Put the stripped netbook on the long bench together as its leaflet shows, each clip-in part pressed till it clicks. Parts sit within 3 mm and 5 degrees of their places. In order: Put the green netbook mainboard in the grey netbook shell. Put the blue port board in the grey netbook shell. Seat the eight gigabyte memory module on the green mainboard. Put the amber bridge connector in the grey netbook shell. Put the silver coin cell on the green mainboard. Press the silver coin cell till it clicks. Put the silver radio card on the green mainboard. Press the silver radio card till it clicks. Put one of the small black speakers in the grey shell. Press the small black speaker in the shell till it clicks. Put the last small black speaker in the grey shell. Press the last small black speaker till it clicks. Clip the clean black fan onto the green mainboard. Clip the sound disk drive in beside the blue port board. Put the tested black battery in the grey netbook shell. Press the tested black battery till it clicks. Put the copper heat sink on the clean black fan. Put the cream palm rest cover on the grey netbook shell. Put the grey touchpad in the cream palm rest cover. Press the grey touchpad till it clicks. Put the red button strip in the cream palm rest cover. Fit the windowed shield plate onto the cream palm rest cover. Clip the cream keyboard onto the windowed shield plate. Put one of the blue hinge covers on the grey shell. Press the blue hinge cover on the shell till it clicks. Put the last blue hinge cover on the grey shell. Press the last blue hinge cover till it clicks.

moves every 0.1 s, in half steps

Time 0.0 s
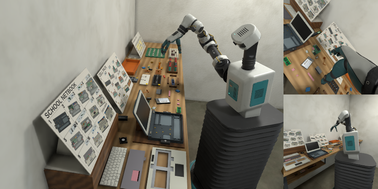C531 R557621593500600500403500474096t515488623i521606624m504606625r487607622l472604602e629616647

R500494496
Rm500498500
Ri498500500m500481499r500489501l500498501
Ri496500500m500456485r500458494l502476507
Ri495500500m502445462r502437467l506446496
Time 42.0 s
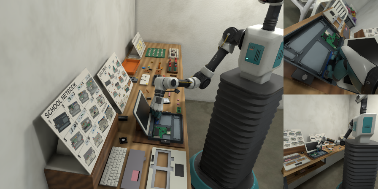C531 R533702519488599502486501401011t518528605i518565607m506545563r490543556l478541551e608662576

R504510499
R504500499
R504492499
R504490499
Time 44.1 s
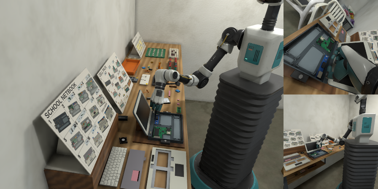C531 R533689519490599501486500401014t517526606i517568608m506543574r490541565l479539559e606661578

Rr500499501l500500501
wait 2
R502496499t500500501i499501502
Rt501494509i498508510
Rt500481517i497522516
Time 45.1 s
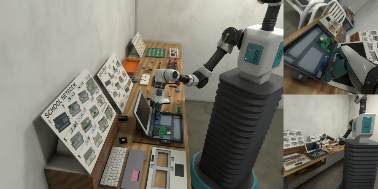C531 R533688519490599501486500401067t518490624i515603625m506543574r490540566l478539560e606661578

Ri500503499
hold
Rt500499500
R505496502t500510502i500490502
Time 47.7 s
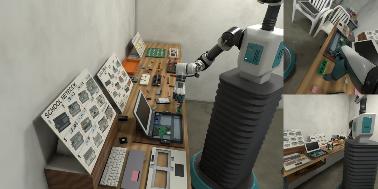C531 R572690547499600500484500401051t515501624i515592625m506543574r490540566l479539560e624652631

hold
R505512502
R510526505
R510546505
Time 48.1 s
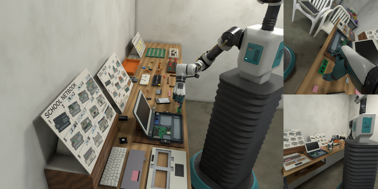C531 R572692548499600500484500401051t515501624i515592625m506543574r490540566l479539560e626653631

R504552500
R501550497
R501536497
R501520497
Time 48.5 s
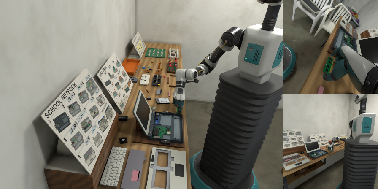C531 R573701548499600500484500401051t515501624i515592625m506543574r490540566l479539560e632658627

hold
hold
hold
R501498497501500497500t500506500i500494500
hold
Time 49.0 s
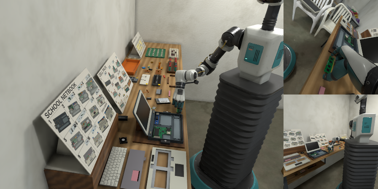C531 R573702548500600500484500401049t515503624i515590625m506543574r490540566l479539560e632658626

R499498498t500506500i500494500
Rt500501500i500498500
Rt500506500i500494500m500500499r500500499l500500499
Rt501510500i501490500m500500497r500500497l500500497
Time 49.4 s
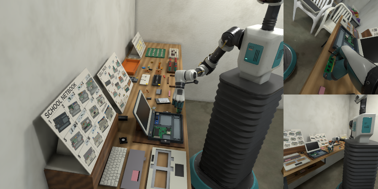C531 R573702548501600500484500401043t515506624i515586625m506543574r490540566l479539560e632658626

Rt501513500i501488500l501500497
Rm500500497r500500497
Rt500513500i500487500m500500497r500500497l501501497
R501488497m500500497r500500497
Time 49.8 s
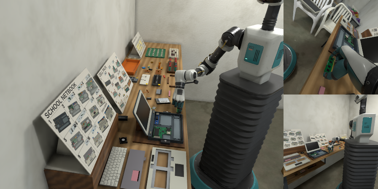C531 R573702548501600500484500401041t515508624i515585625m506543570r490540562l479539556e632658626

R501470497m500500497r500500497l500500498
R500446494i501487499m500500497r500500497l500500498
R493426488
R481426471m500500497r500501498l500501498
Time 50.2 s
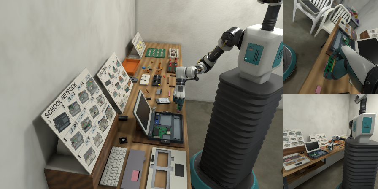C531 R572694547500600500484500401041t515507624i515585625m506543566r490540559l479540553e627655629

R465446447
R452472424
R443488410m500501498r499501499l500501499
R438496402
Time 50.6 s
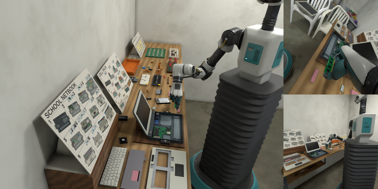C531 R566687538501600500484500401042t514507624i515585625m506543564r491541557l479541552e622664608

R434498397
R431498394m500501500r500501499
R431496394
R432496393501498502500
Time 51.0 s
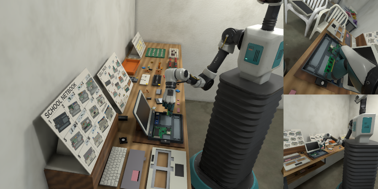C531 R553687518501600500485500401042t514507624i515585625m506545563r490542556l478541551e616666577

R430496392
R431498394
R433500401
R445508416
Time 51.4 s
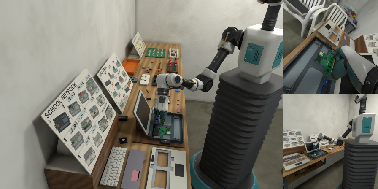C531 R538688496502600501486501401042t514507624i515585625m506545563r490542556l478541551e606656556

R461520440
R479524467
R489516489
R497504499
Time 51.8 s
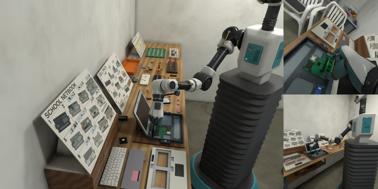C531 R532691487501600501486501401042t514507624i515585625m506545563r490542556l478541551e602650549

hold
hold
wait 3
R503496501
hold
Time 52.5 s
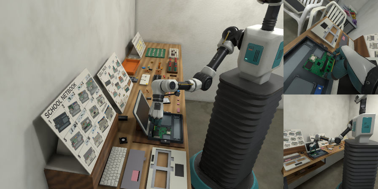C531 R532692487501600500485501401042t514507624i515585625m506545563r490542556l478541551e602650549

hold
hold
R502508499499498496500
R502518499498498494500
R503526501
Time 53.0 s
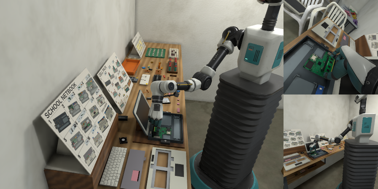C531 R532694487503600500486500401042t514507624i515585625m506545563r490542556l478541551e601650549

R502522499499500498500
R503514501
R502502499
hold
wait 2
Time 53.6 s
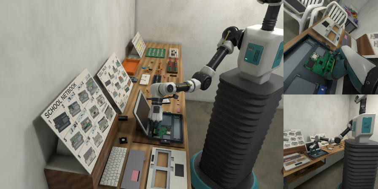C531 R532697487503600500486500401042t514507624i515585625m506545563r490542556l478541551e601650549

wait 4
R502500499
R502502499
R502504499
R502504499
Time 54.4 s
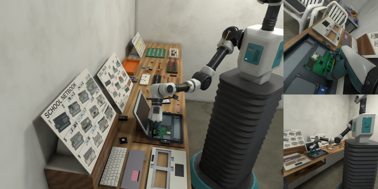C531 R532698487504600500486500401042t514507624i515585625m506545563r490542556l478541551e601650549

R504506499
R504506499
R504508500
R502496499
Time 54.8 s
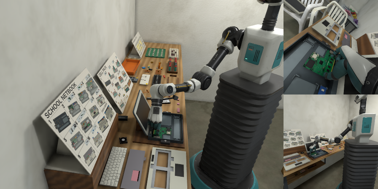C531 R532699487503600499486499401043t514507624i514584625m506545563r490542556l478541551e601650549

R504496500
hold
hold
hold
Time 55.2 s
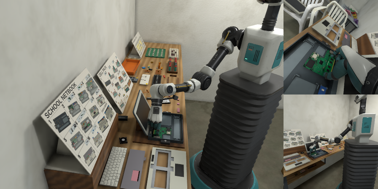C531 R532698487503600499486500401043t514507624i514584625m506545563r490542556l478541551e601650549

hold
Rt501510500i501491500r500501500
Rt500503500i500497500
Rt500499500i500501500r500499500
Rt500497500i500503500r500499500
R502496499
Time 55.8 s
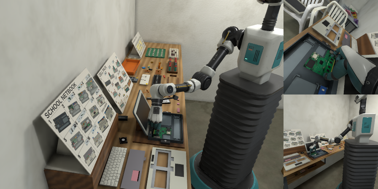C531 R532699487503600499486500401046t515505624i514586625m506545563r490542556l478541551e601650549

hold
R502494499i501502500
R504486500500500504500t500501500
R505476502500500506500i501503500
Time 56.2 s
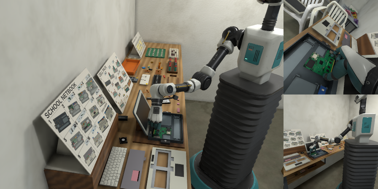C531 R532698487503600499486500401047t515504624i514587625m506545563r490542556l478541551e601650549

R505478502i500503500m500500501r500500501l500500501
R505486502501500504500m500499505r500500503l500500503
Rm500500506r500499503l500499503
R502498499m500500506r500499507l501498505
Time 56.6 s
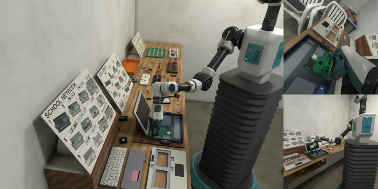C531 R533696488500600500486500401048t515504624i515590625m506544567r490541559l478541553e603651550

Ri500499500m500500506l500499503
Rm500499505l500500503
Rt500511500i500488500r500500503l500499503
Ri500488500l501499503
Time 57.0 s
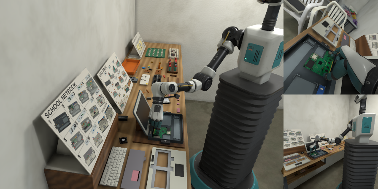C531 R532696488500600500486500401043t515507625i515586625m506544574r490541565l478540558e602651549

Rt500510500i500494500
Rt501503500i501496500r500500499l501500500
Rr499500500
Ri500496500
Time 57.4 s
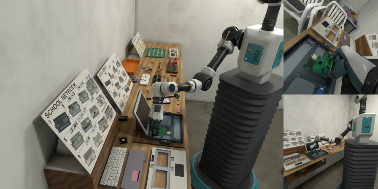C531 R532696488500600500486500401030t515515625i515577625m506544574r490540566l479539559e602651550

Rt500506499i500492499m500500498r500500499l500501499
Rt500502500i500498500m500500501r501500500l500500501
Ri500503500m500500501l500500501
Rr500500501
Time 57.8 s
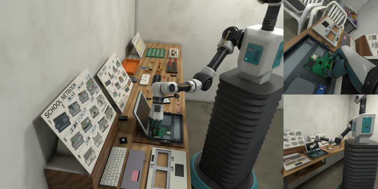C531 R532696488500600500486500401026t515518624i515574625m506543574r491540566l479539560e602651550

Rt500499500
hold
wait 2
R500498500500498500500
hold
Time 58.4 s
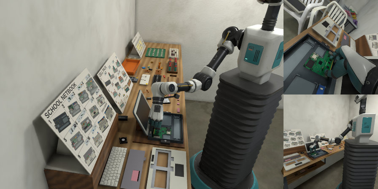C531 R532696488500600500487500401028t515517624i515577625m506544574r490540566l479539560e602651549

hold
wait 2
R503500501
R503502501500502500500
R503504501
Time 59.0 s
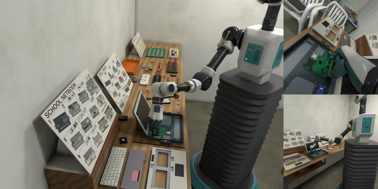C531 R532696488500600500487500401028t515517624i515577625m506544574r490540566l479539560e602651550

R503504501
R502506499
R502496499
hold
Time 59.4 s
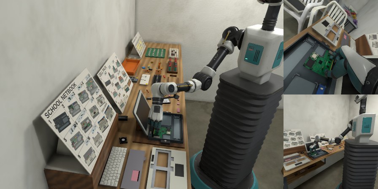C531 R532697488500600500486500401028t515517624i515577625m506544574r490540566l479539560e602651550

hold
hold
hold
Rt499500500
hold
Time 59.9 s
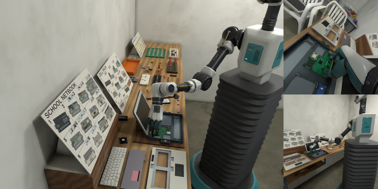C531 R532697488500600500486500401028t515517624i515577625m506544574r490540566l479539560e602651550

R503498501
R504498499
R503498497
R504498494
R504498492t501500500
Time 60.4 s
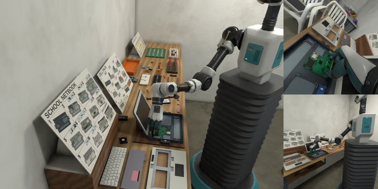C531 R532697487500600500486500401029t514516624i515577625m506544574r490540566l479539560e602651549

R504498492
R504498492t501501500
R504498494501500502500
hold
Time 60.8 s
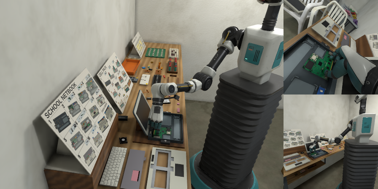C531 R532697486500600500486500401029t515516624i515577625m506544574r490540566l479539560e602650548

R504504499t501502500
R504512499
R504522500t500502500
R504530500
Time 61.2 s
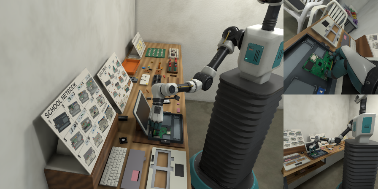C531 R532697486499600500486500401030t516515624i515577625m506544574r490540566l479539560e602650548

R505538502
R505542502t499503500
R507546502
Rt499504501
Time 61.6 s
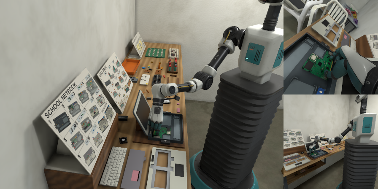C531 R532697486499600502486501401030t516515624i515577625m506544574r490540566l479539560e601649547

Rt498505501
Rt498506501
R506538504t498507501
R506524504
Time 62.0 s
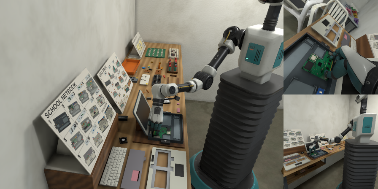C531 R532697486499600503486503401031t516514624i515577625m506544574r490540566l479539560e601648546

R506510504t498507501
R508494504t498507500
R505476502
R504454499
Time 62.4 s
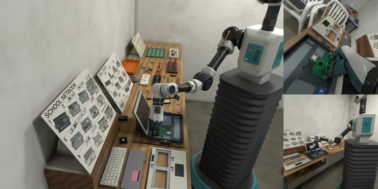C531 R532696486500600502486502401025t514520625i515577625m506544574r490540566l479539560e602650548

R504442499t500499500
R504450500t501496500
R504468500
Rt501497500
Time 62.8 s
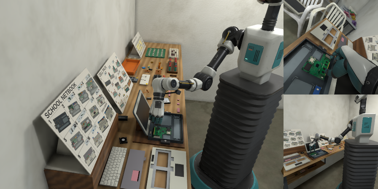C531 R532688486500600500486500401026t514519625i515577625m506544574r490540566l479539560e602650548

hold
R502496499
hold
R502498499
R503514501
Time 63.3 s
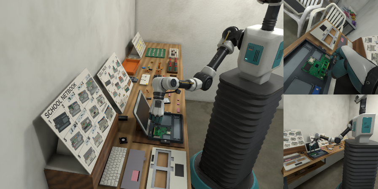C531 R532687486500600500486500401028t515517625i515577625m506544574r490540566l479539560e602650548

R503530501
R501542502
R501540502
R501526502
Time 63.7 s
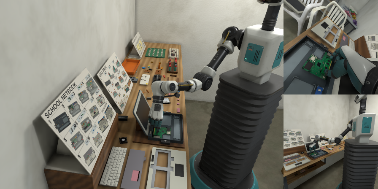C531 R532694486500600500486500401028t515517625i515577625m506544574r490540566l479539560e602650548

hold
hold
hold
R504498499
R504502499500498500500
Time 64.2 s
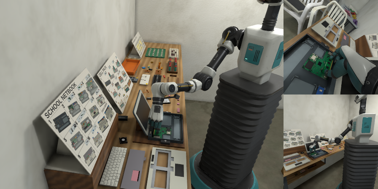C531 R532696486500600500486500401028t515517625i515577625m506544574r490540566l479539560e602650548

R504504499
R504504499
R502504499
R503496501
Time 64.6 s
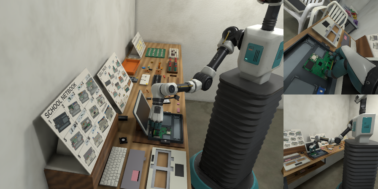C531 R532697486500600500487500401028t515517625i515577625m506544574r490540566l479539560e602650548

R503496501
hold
hold
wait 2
R504498499
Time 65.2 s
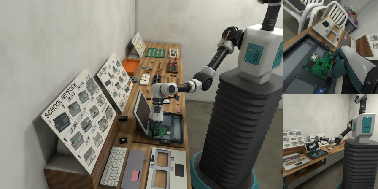C531 R532697486500600500487500401028t515517625i515577625m506544574r490540566l479539560e602650548

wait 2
R503498497
R504498494
R504498494
hold
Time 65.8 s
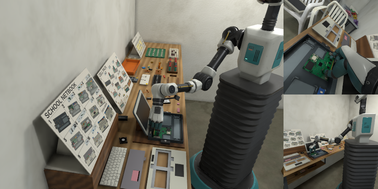C531 R532697486500600500487500401029t515517625i515577625m506544574r490540566l479539560e602650548

R502498499
R502506499
R502516499499502498500
R503526501
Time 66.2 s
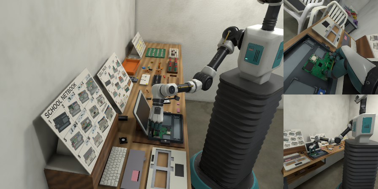C531 R532697485500600500486500401029t515515625i515576625m506544574r490540566l479539560e602650548

R504534500
R505540502500500500500
R505544502t499503500
Rt499504500
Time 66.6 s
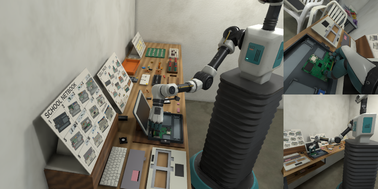C531 R532697485499600500486500401030t516513624i516575625m506544574r490540566l479539560e601649547

R506546504t499505500i499503501
Ri499504501
R506544504i499499501r500500499
R505530507t499510500i500495500m500500498r500500498l500500498
R505516507t500514499i501491499m500500497r500500497l501500497
